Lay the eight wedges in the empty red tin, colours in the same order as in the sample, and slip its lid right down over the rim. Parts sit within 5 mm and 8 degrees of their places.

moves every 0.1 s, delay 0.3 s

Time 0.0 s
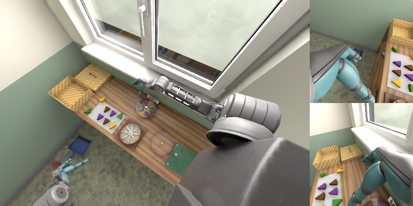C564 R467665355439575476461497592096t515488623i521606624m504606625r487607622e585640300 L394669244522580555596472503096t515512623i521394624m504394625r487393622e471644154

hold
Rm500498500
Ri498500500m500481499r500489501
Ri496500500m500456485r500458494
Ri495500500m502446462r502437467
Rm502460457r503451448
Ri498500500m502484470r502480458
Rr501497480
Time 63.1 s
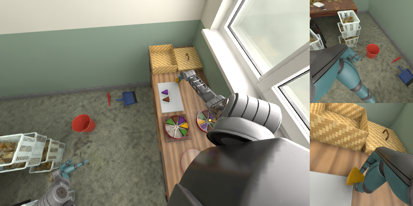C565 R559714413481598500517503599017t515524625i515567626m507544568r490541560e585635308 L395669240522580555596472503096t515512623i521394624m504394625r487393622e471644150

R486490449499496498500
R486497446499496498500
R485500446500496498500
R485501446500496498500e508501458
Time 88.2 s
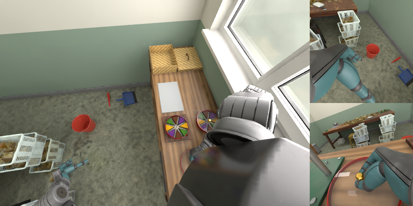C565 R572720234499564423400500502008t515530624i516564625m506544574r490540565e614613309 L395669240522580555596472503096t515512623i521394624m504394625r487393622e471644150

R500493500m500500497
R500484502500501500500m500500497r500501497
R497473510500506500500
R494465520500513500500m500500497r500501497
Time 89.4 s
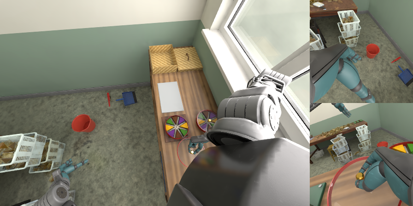C565 R564702255472564428407501536007t515531624i516563625m506544564r490542556e619595318 L395669240522580555596472503096t515512623i521394624m504394625r487393622e471644150

R483500545501520500500e498497504
R482500545501519501500e496499505
R483500543500519501500e495501505
R484501541500519500500
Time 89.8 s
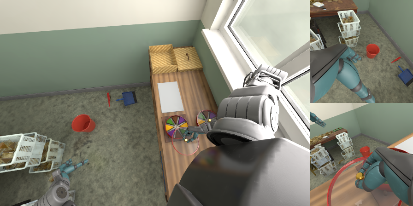C565 R556702274454564439421501561007t515532624i516563625m506545563r490543555e616593322 L395669240522580555596472503096t515512623i521394624m504394625r487393622e471644150

R488502531500517500500
R492502520500514500500
R497502509500509500500
R499500503
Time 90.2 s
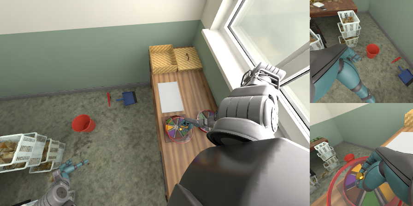C565 R548703294438564456442501582007t515532624i516563625m506545563r490543555e615593323 L395669240522580555596472503096t515512623i521394624m504394625r487393622e471644150

R500500500
hold
hold
R499500500
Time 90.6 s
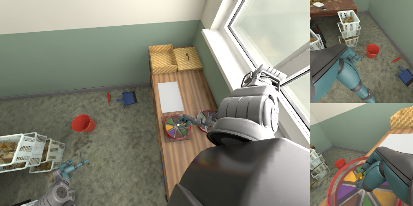C565 R546703298433564462451501587007t515532624i516563625m506545563r490543555e616594322 L395669240522580555596472503096t515512623i521394624m504394625r487393622e471644150

R499501500501500499500
R499503500
R499505499
R499506499500500499500
R499506500
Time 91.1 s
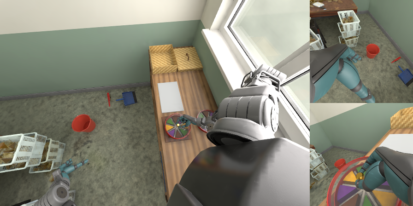C565 R546704298434565463451500587007t515532624i516563625m506545563r490543555e616595322 L395669240522580555596472503096t515512623i521394624m504394625r487393622e471644150

R499506500
R499506500
R500506500
R500506500
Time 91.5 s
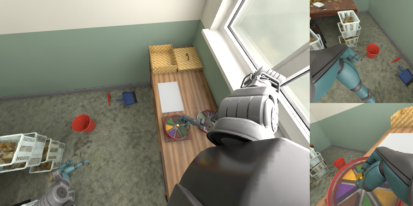C565 R545706298434566463451501587007t515532624i516563625m506545563r490543555e616597320 L395669240522580555596472503096t515512623i521394624m504394625r487393622e471644150

R500506500
R500505500
R500504501
hold
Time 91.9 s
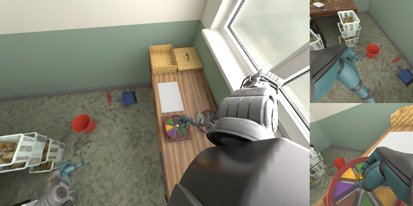C565 R545709298434566463451501587007t515532624i516563625m506545563r490543555e617598319 L395669240522580555596472503096t515512623i521394624m504394625r487393622e471644150

R500500500
hold
hold
hold
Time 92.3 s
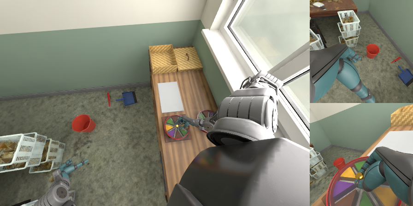C565 R545710298434565463451500587007t517531624i516563625m506545563r490543555e617599318 L395669240522580555596472503096t515512623i521394624m504394625r487393622e471644150

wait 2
Rt501509497i501491497
Rt500503499i500497499
Rt500499500i500501500
Rt500497500i500503500
hold
R500500500
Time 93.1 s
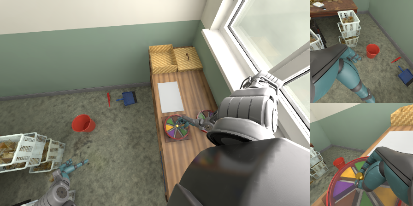C565 R545710298434566463451500587008t516531624i516563625m506545563r490543555e617599318 L395669240522580555596472503096t515512623i521394624m504394625r487393622e471644150

R500498500t499493500i500506500m500500502r500499502
R500491501t499487501i500509501m500499506r500499505
R501482503t499490501i499508501m500500506r500497506
R502470509500500501500i499505500m500500506r500498506e490474525
R504460515499500502500t500499500m500500505r500499505e478464539
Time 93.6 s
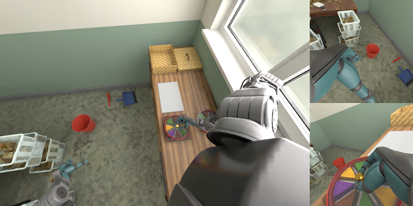C565 R545709298434566463451501587017t516525624i516569625m506545564r490542557e617599318 L395669240522580555596472503096t515512623i521394624m504394625r487393622e471644150

R506455523499500503500m500499504r500500504e469457544
R508456528499500503500e465456540
R508463529499500503500m500500502
R508474527499500503500m500500501
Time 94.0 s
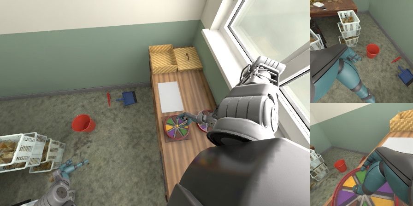C565 R546696302433565462451501587028t515517625i515576625m506544572r490540564e612589328 L395669240522580555596472503096t515512623i521394624m504394625r487393622e471644150

R506486520499500503500
R504496513499500502500
R502500506
hold
